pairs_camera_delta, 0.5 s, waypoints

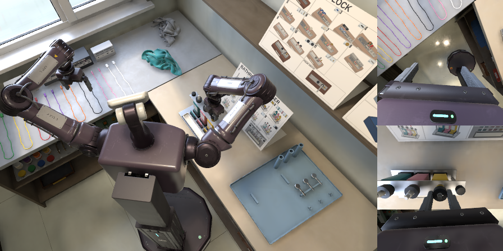R 135 -53 1469, 6 51 86, 59 67 -44, 35. L -541 -186 1333, 6 52 85, 99 8 -12, 110. Base. Camera 2190, -6 -51 -86

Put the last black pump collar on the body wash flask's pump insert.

R: position x=+0 y=+2 z=+3 grip=-10 | L: position x=+0 y=+0 z=+0 | base forward=+0 left=+0 turn_left=+0.0
